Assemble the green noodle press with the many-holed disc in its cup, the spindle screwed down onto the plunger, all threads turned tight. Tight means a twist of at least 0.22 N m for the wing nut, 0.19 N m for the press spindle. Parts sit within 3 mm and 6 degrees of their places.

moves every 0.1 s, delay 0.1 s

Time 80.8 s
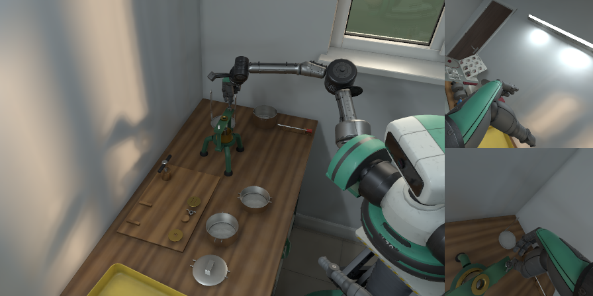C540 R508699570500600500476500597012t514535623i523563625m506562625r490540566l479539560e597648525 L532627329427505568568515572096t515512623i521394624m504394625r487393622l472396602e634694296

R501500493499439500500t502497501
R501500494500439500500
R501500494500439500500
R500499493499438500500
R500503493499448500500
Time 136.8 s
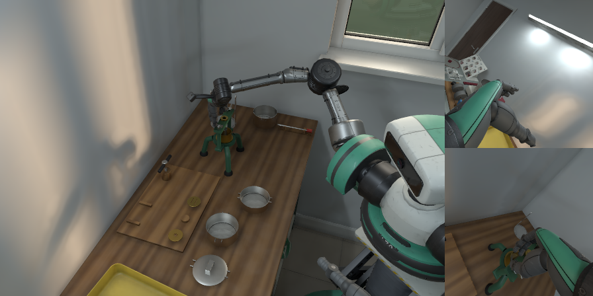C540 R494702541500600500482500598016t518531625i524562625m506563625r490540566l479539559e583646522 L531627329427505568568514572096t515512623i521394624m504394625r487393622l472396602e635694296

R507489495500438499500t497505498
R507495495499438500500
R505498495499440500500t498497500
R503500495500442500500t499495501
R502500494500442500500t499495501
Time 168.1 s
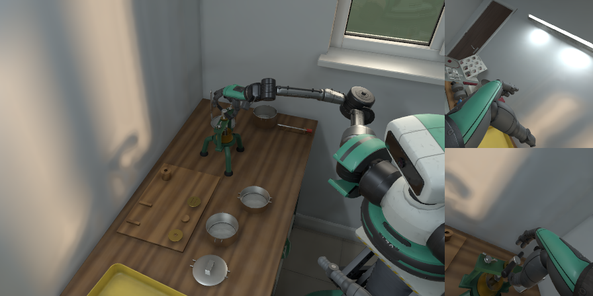C540 R503695549470593522424463553062t512507624i524584625m507585625r490541566l478539560e620679532 L531627329427505568568515572096t515512623i521394624m504394625r487393622l472396602e635694296

R496504503488500483500t503500500
R496505502488500483500t503501500
R497505502490500485500t503502500
R498504501493500489500t503502500
R499502501496501494500
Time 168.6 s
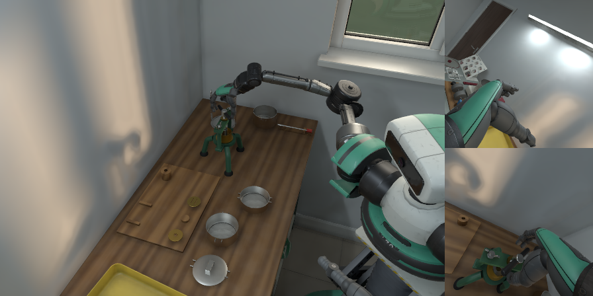C540 R503698549497600503418496557062t515507624i524584625m507585625r490541566l478539560e607673534 L531627329427505568568515572096t515512623i521394624m504394625r487393622l472396602e635694296

R500500500t502502500
Rt502502500
Rt501502500
R500499500500500500500t501502500
Rt501502500
hold
R500500500500503500500t501502500
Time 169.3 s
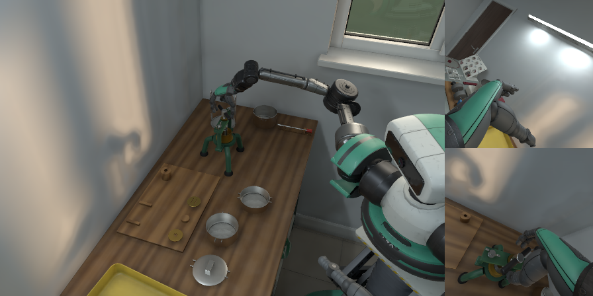C540 R503698549500600500418500558061t516509624i524584625m507585625r490541566l478539560e604672534 L532627329427505568568515572096t515512623i521394624m504394625r487393622l472396602e635694296

R499500500500510500500
R499500500500519500500
R499500500500526500500
R499500500500529500500t501502500e483494499
R499500500501531500500
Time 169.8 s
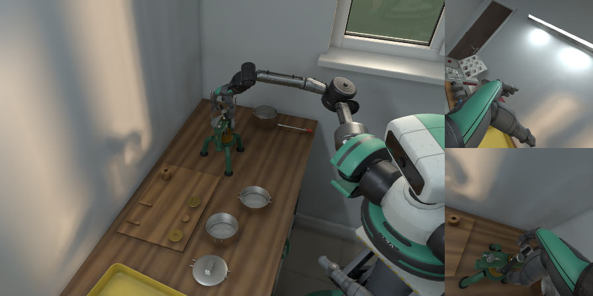C540 R503698549501600500433501574060t515509624i524584625m507585625r490541566l478539560e602670534 L532627329427505568568515572096t515512623i521394624m504394625r487393622l472396602e635694296

R499501501501531500500
R499501501501531500500t501501500
R499501501500530500500
R500501501500527500500t503501500m499499500
R500501501500521500500
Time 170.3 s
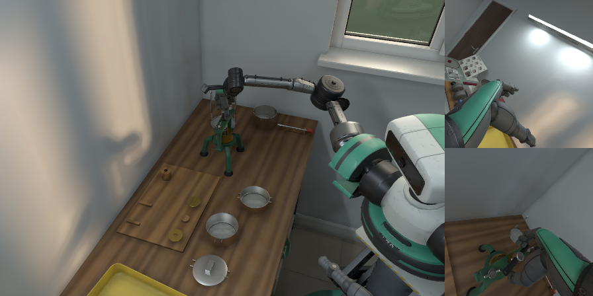C540 R502698550500600500479500598060t512510624i524584625m507586625r490541566l478539560e591668533 L532627329427505568568515572096t515512623i521394624m504394625r487393622l472396602e635694296

Rt506501500m498498500
Re497497498
Rt507501501m498497500
Rt507500501m497497500
Rt507500501
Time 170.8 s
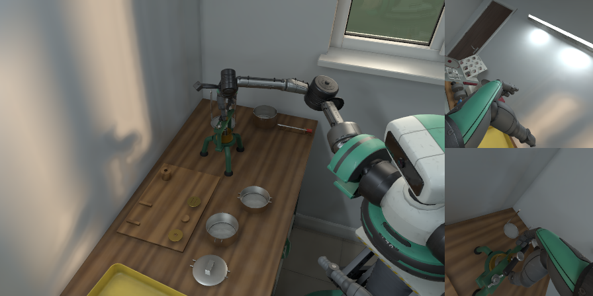C540 R502699550500600500496500600060t512510624i524584625m508586625r490541566l478539560e586667532 L532627329427505568568515572096t515512623i521394624m504394625r487393622l472396602e635694296

R501501500500502500500t508500501m497496500
Rt508500500
hold
Rm498496500
R501500500500500500500t506497500i500504500m498499500
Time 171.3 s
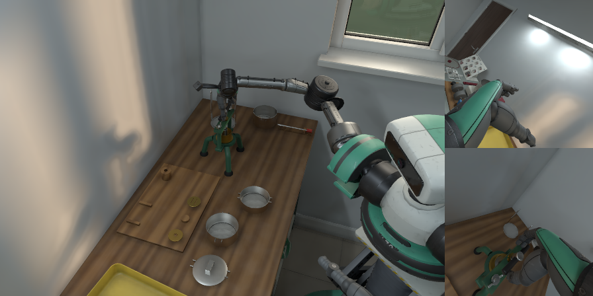C540 R502699550500600500497500600060t515509624i524584625m506585625r490541566l478539560e586667532 L531627329427505568568515572096t515512623i521394624m504394625r487393622l472396602e634694296

R501500500500494500500t506492500i500508500m497505500
R501498499500488500500t506491500m497506500
R501488499500484500500t504492500m498506500
R501476498500484501500t498497500m501503500
R503459491503487505500t495501500m502501500
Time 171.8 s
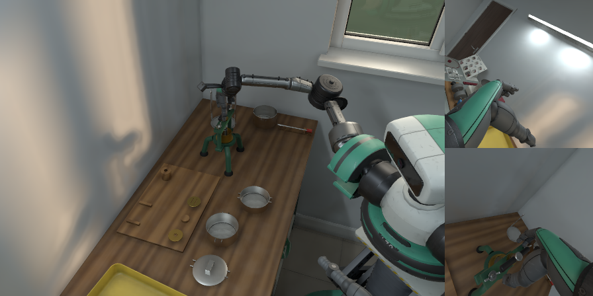C540 R502696550500600501480499598077t521500624i524592625m504591625r490541566l478539560e590667532 L531627329427505568568515572096t515512623i521394624m504394625r487393622l472396602e634694296

R507447481507491510500m502500500
R512443469511493515500t497502500
R516447459513492517500m501500500
R518456453514491517500
R518465451513491515500
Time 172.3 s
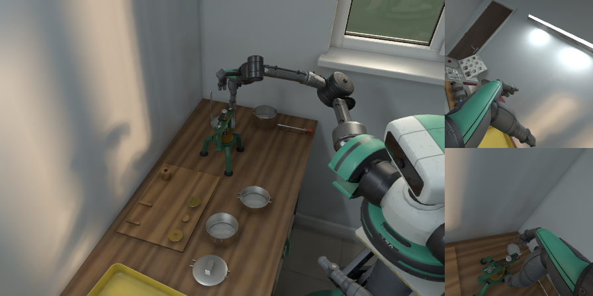C540 R506671536479596516467478592075t515501624i524592625m506592625r490541566l478539560e598664532 L532627329427505568568515572096t515512623i521394624m504394625r487393622l472396602e634694296

R515480458509492510500
R511492469506494506500
R506500484
R502501494
hold
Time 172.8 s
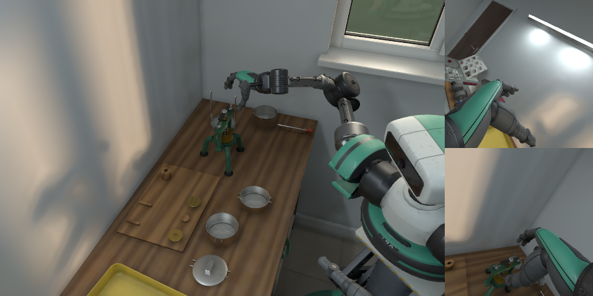C540 R512664521464590525462461584075t515501624i524592625m506592625r490541566l478539560e603664532 L532627329427505568568515572096t515512623i521394624m504394625r487393622l472396602e634694296

hold
hold
hold
hold
hold
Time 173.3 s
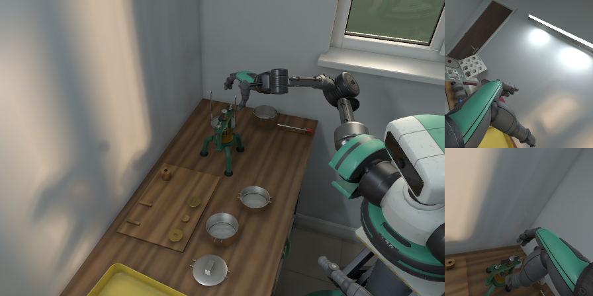C540 R512664521464590525462462584075t515501624i524592625m506592625r490541566l478539560e603664532 L532627329427505568568515572096t515512623i521394624m504394625r487393622l472396602e634694296

hold
hold
hold
hold
hold
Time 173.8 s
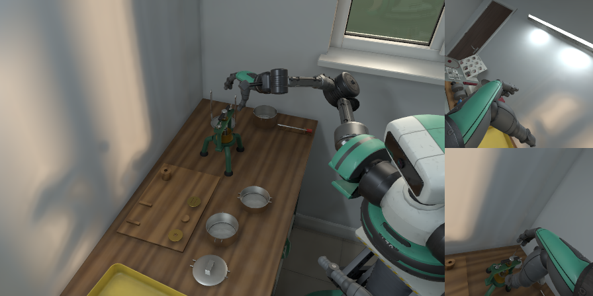C540 R511664521464590525462462584075t515501624i524592625m506592625r490541566l478539560e603664532 L531627329427505568568515572096t515512623i521394624m504394625r487393622l472396602e634694296

done
